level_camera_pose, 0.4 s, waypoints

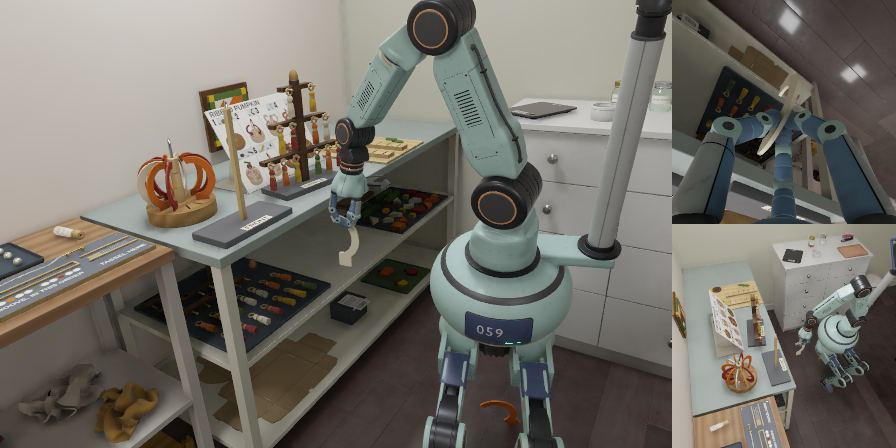R -10 524 1209, -14 98 11, -47 3 -88, 1, tips 0 -11 146, 5 3 146, -7 3 146. Base. Camera 1283, -3 40 92, 100 7 0
R498631552486598511453503412001t500500500i500500500m500500500 B500500500

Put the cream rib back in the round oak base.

R497608552486598511453503412007t500521487i489483489m509486492
